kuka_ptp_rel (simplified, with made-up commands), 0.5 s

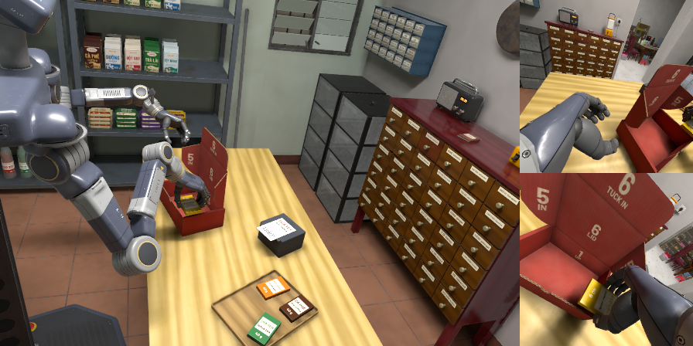R joints 39 40 -77 115 14 -94 49, 456 -100 949, 0 -1 -100, 100 0 0, 50, tips 15 13 124, 21 79 126, 4 79 125, -12 79 122, -27 76 109. L joints 71 63 -83 80 112 -54 1, 536 235 999, -10 -76 -64, -99 13 0, 45, tips 15 -17 124, 21 -76 125, 4 -77 125, -13 -77 122, -27 -79 109. Torso joints 622. Base. Camera 23 -1070 1727, 50 70 -51, 85 -50 15

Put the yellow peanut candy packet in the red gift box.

R: PTP_REL {A1 -24.37, A2 6.28, A3 6.73, A4 -14.20, A5 -1.15, A6 -0.89, A7 11.45}
R: GRIP(35.4)
R: SET_ring({ring_x 0.4, ring_y -1.0, ring_z -0.4})
L: PTP_REL {A1 0.05, A2 0.03, A3 0.01, A4 0.07, A5 0.01, A6 -0.02, A7 0.04}
L: GRIP(44.9)
